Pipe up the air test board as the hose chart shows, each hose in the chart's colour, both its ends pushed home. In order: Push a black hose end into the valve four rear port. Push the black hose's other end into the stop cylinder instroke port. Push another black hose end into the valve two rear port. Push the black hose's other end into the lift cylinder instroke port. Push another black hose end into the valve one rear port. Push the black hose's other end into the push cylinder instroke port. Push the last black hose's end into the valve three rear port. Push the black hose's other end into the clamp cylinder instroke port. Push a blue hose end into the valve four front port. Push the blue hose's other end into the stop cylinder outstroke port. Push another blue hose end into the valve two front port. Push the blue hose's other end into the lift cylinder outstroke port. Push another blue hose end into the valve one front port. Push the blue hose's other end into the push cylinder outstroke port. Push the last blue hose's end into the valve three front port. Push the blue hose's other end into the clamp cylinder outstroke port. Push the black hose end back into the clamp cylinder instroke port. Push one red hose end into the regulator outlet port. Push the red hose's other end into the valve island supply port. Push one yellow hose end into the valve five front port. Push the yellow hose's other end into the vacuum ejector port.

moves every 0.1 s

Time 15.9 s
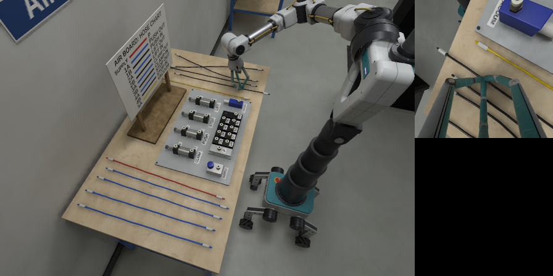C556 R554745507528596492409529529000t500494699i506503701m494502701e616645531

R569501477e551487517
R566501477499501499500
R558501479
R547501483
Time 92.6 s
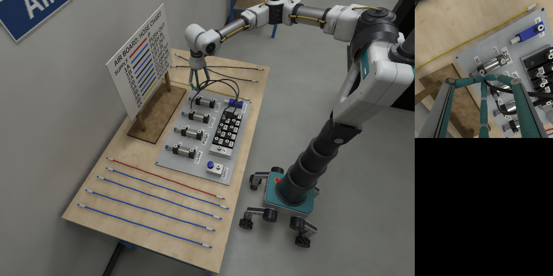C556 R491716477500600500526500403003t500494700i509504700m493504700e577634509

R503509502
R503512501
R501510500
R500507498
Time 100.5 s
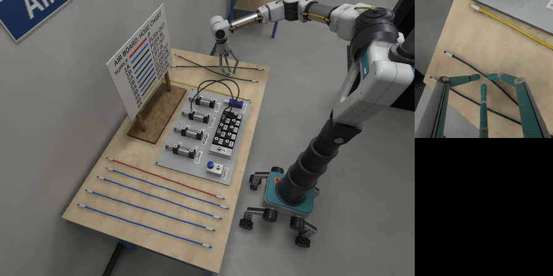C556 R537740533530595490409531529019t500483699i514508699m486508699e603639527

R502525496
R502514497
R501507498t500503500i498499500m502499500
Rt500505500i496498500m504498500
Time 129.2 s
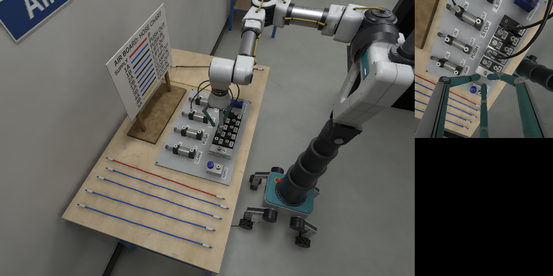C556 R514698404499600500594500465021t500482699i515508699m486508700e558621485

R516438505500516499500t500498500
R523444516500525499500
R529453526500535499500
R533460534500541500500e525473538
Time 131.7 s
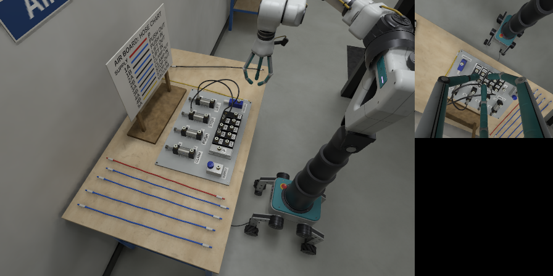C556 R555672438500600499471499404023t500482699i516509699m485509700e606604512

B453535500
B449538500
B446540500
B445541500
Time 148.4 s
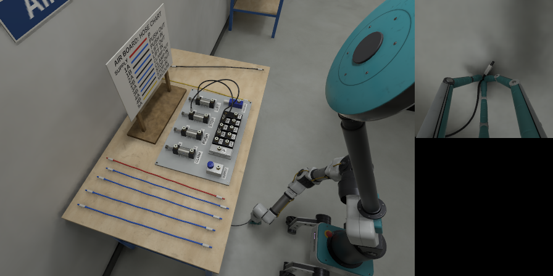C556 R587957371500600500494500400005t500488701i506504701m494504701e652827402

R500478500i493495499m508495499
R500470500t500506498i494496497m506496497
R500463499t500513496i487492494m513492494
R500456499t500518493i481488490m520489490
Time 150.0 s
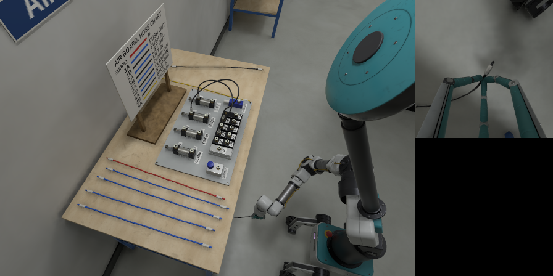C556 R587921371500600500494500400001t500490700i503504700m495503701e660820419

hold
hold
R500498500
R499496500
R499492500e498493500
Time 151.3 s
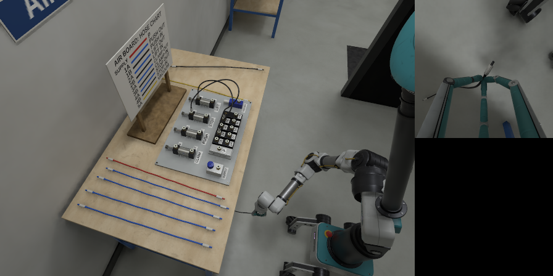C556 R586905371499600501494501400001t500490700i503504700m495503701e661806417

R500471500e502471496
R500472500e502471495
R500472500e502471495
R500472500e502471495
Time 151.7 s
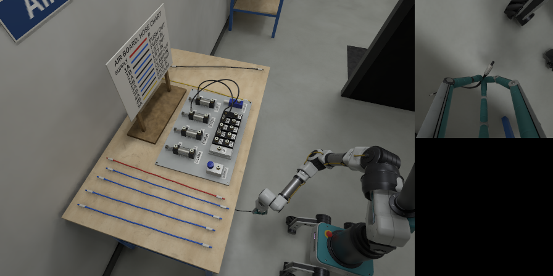C556 R585894372499600501494501400001t500490700i503504700m495503701e662796416

R500474500500500501500e502471495
R501473499e503471494
R501473499e502470494
R501472499e501470493
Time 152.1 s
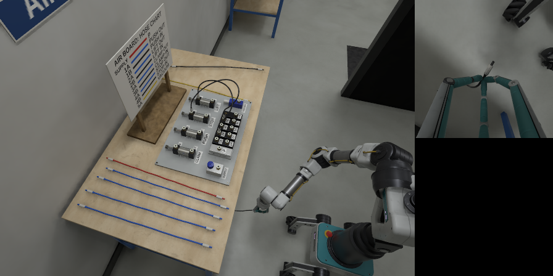C556 R585885372498600501494500400001t500490700i503504700m495503701e663786414

R500472499e501470494
R501473500e501471494
R501473499e501471494
R501474500e501471493
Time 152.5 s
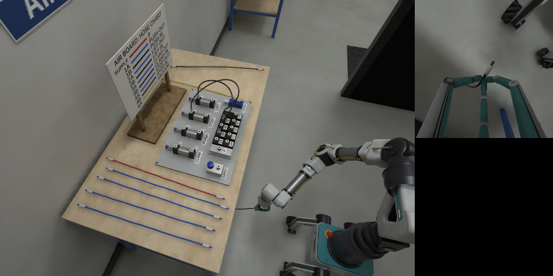C556 R586877372498600501494500400001t500490700i503504700m495503701e664776412

R501472499e501470493
R501470499e501470494
R501471499e501470494
R501473499500500499500e501471494
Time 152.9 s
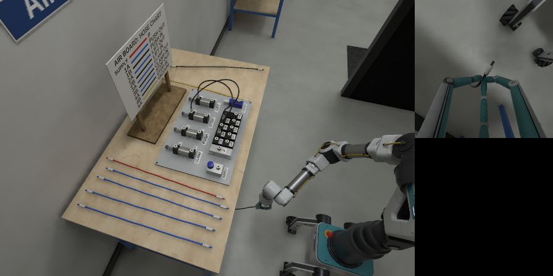C556 R586867371498600500495500400001t500490700i503504700m495503701e664766410

R501474500e500472494
R501474500e501472494
R501473499e502471495
R501473499e502471494
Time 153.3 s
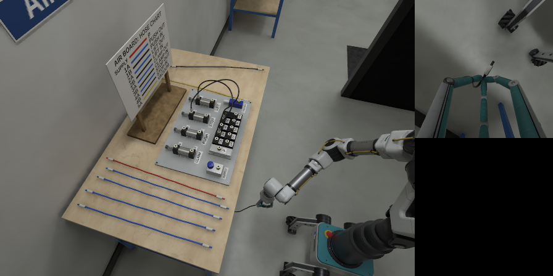C556 R586858372499600501494500400001t500489700i503504700m495503701e665756408

R501473498e502471495
R501474499e501472495
R501475500e501473495
R501474500e501473495
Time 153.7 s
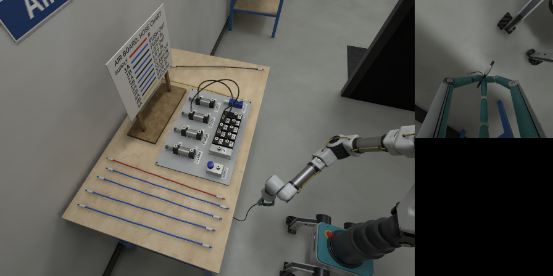C556 R586850371499600500494500400001t500489700i503504700m495503701e665747406

R501473499e501472495
R501473499e501472495
R502473498e501472496
R502474499e501473496
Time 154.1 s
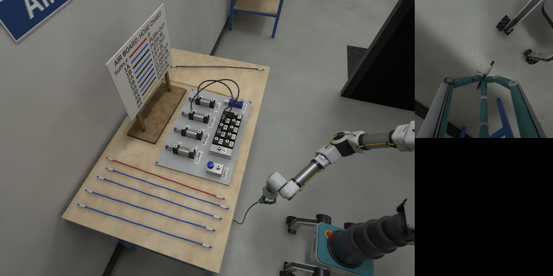C556 R586842371499600501494500400001t500489700i503504700m495503701e666737404

R502474499e501473496
R501473499e501473496
R501473499e500473496
R501473499500500499500e500473496
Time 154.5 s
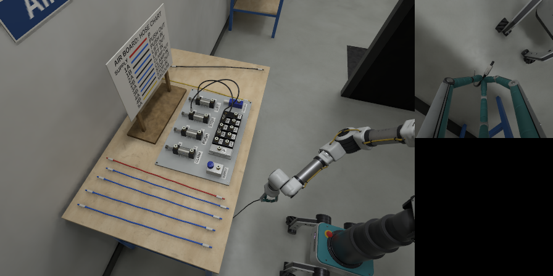C556 R587833371499600500494500400001t500489700i503504700m495503701e667728403

R501474500e500474496
R501474499e501475496
R501476499e501475496
R501479499e501475495
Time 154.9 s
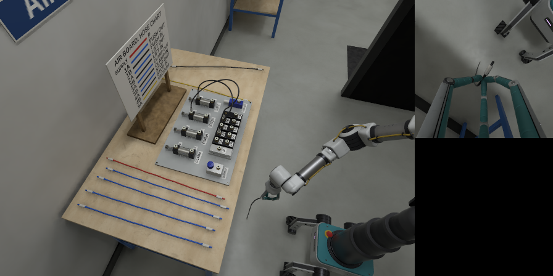C556 R587824371500600500495500400001t500489700i503504700m495503701e667719402

R501484499e500479495
R501488499e501486496
R501492499e501492498
Re501497499
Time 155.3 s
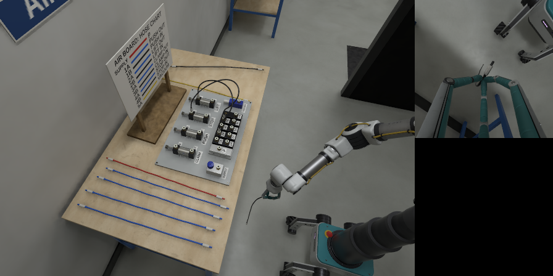C556 R587821371500600500494500400001t500489700i503504700m495503701e667714400

hold
hold
hold
R500497499
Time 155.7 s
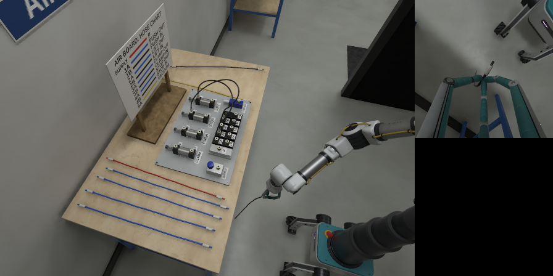C556 R587821371500600500495500400001t500489700i503504700m495503701e667714400

R500492499e501495499
R500484500e502488498
R500475499e503481497
R500469499e504477498
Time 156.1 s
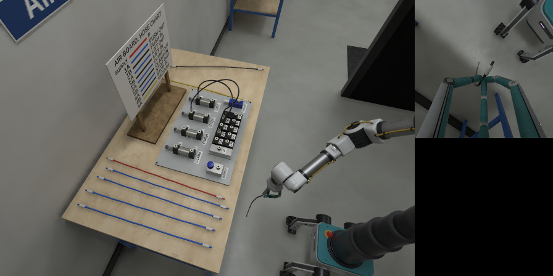C556 R587815371500600500495500400001t500489700i503504700m495503701e668711399

R501469499e503476498
R501471499e503476498
R501473499e502476497
R500472499e501476497
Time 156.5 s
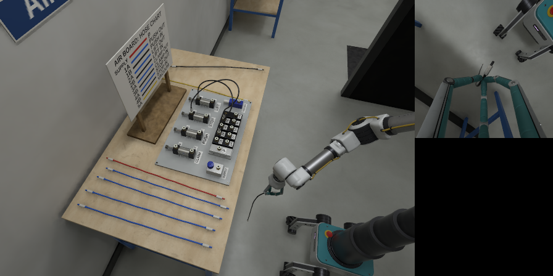C556 R587807371500600500494500400001t500489700i503504700m495503701e669703399

R500475499e501476496
R500481499e500478494
Re500487495
hold
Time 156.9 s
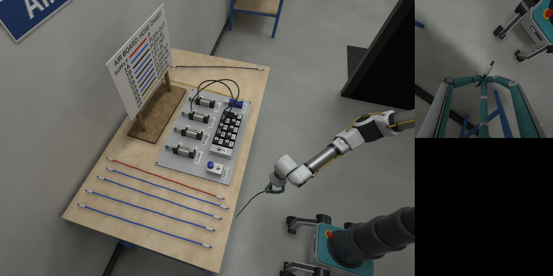C556 R587800371500600500495500400001t500489700i503504700m495503701e669695397

hold
hold
hold
R501498499
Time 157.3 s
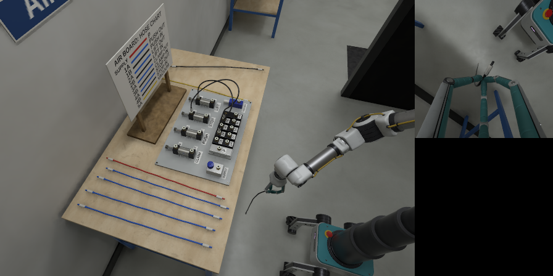C556 R587800371500600500495500400001t500489700i503504700m495503701e669695397

hold
R501497499500501500500t500521492i478485488m524486487
R502488501500505500500t500530487i468479481m534480480
R504478503500509500500t500531486i466478479m536479478
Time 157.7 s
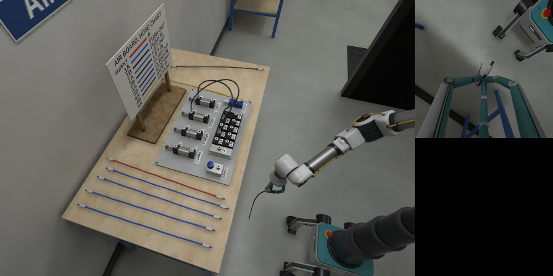C556 R587799371500600500493500400001t500490700i502504700m496503701e669695397

R507464506500515500500t500531486
R510453508500520500500
R510444510500523500500
R511440510500525500500
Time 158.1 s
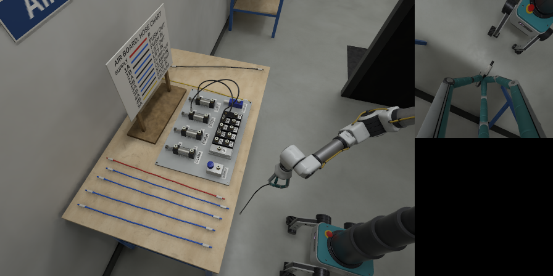C556 R590783374500600500469500405000t500490700i503504700m496503701e675695403

R512437511500526500500
R512437511500527500500
R512437512500527499500
R512438513500527499500
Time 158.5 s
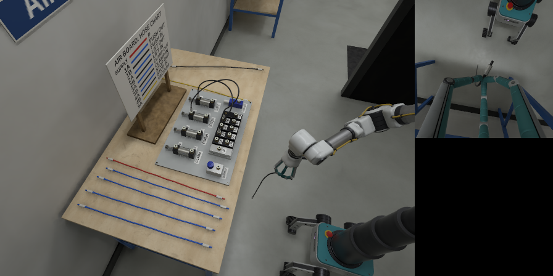C556 R594762379499600500441499420000t500490700i503504700m496503701e681694407

R513439514500528499500m536479478
R514440517500529499500e505489519
R514441521500530499500e502477533
R513442524500531499500e500466544
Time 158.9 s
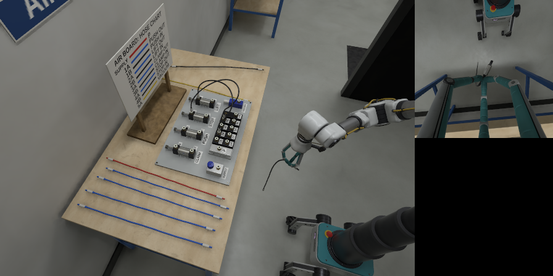C556 R599741385499600500417499445000t500490700i503504700m496503701e683691413

R514444525500532499500e501460548
R514444525500533499500e502456549
R515444525500533500500e503452548
R515444526500533500500e505447547
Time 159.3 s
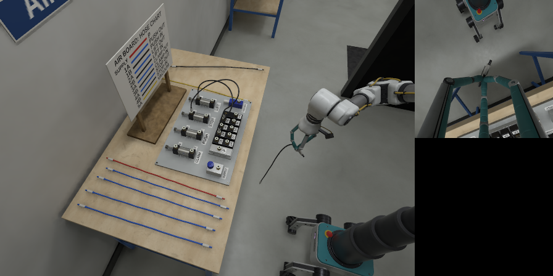C556 R603723394499600500402499480000t500490700i503503700m496503701e683677429

R515444526500533499500e508442546
R515444526499534499500e510437543
R515444526499534499500e513434540
R516445527499534500500e519432536
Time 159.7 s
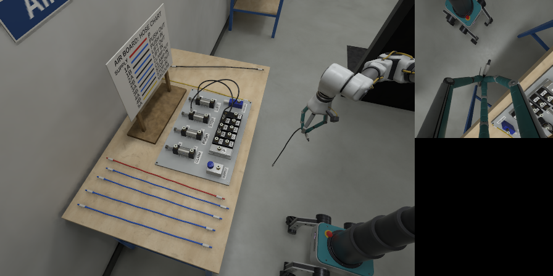C556 R608704404499600500402499519000t500491700i504503700m497503701e686657444

R517446529500534500500e522434530
R517447530500535499500e524445523
R517448531499536499500
R517448532499536499500
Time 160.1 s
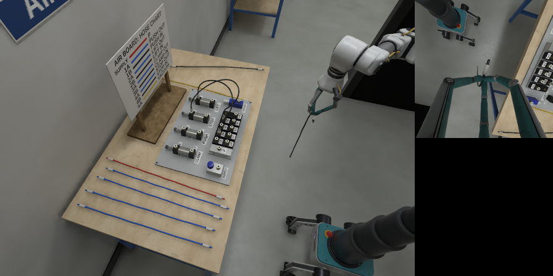C556 R613689413500600500415500553000t500491700i504503700m497503701e693637453

R517448533499535500500
R517448533500535500500
R517449532500535500500
R517451530500534499500
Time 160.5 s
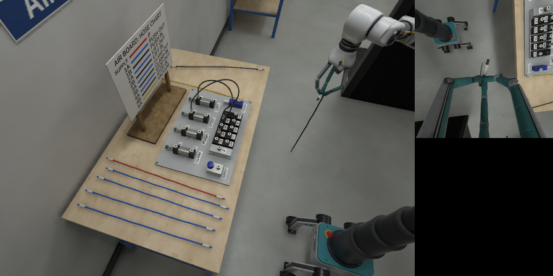C556 R619671425499600500444500583000t500491700i504503700m497503701e701627455

R515456527500530499500e517475503
R513462522500525499500e516477503
R509473516501518500500
R506483509501511500500
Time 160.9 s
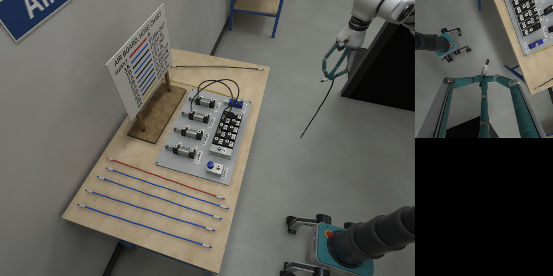C556 R624658434500600500475500597000t500491700i504503700m498503700e705620456

hold
R501496500500502499500
hold
R501498498
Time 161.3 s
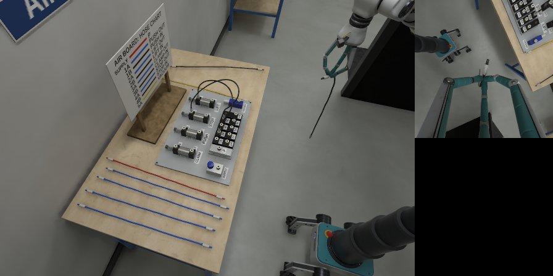C556 R624657435500600500478500598000t500491700i504503700m498503700e705619456

hold
hold
hold
hold
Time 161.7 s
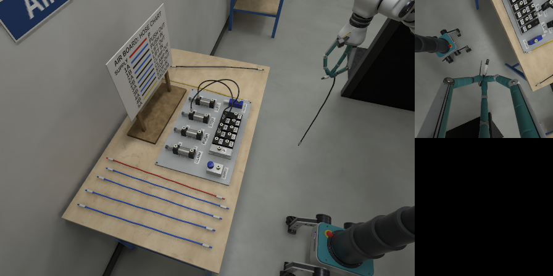C556 R624657435500600500478500597000t500491700i504503700m498503700e705619456

R500499497
hold
R501498497
hold
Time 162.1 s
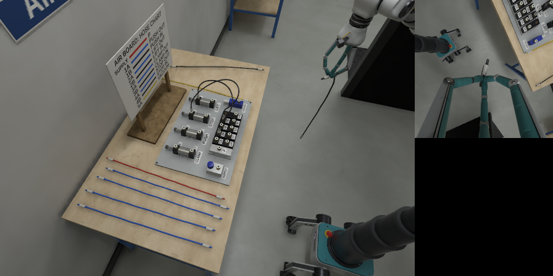C556 R624657434500600500478500597000t500491700i504503700m498503700e705619456

hold
hold
hold
B501499500
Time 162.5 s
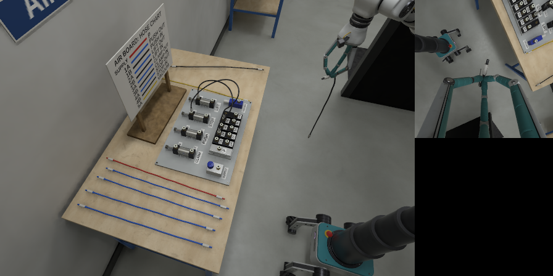C556 R624656434500600500478500597000t500491700i504503700m498503700e705619456

B506496500
B514491500
B522485500
R499501502 B530479500
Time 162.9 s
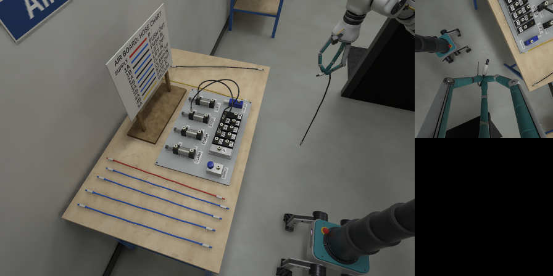C556 R618656440500600500477500597000t500491700i504502700m498503700e701619461

B538474500
B544470500
B549467500
B553465499
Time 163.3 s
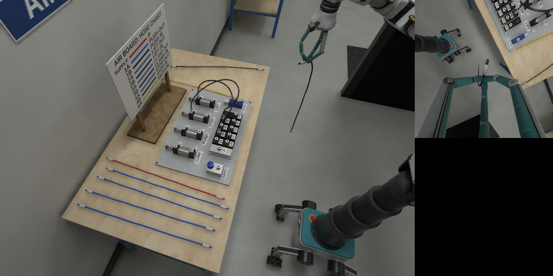C556 R604657460500600500478501597000t500491700i504502700m498503701e688619478

B555463499
B557462500
B558462500
B557462500
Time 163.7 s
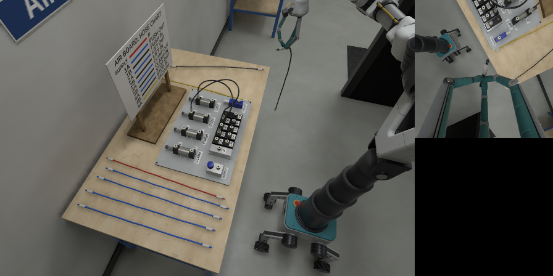C556 R586657483500600500478501598000t500491699i504502700m498503701e669619501

B554464500
B551466500
B546469500
B540472500
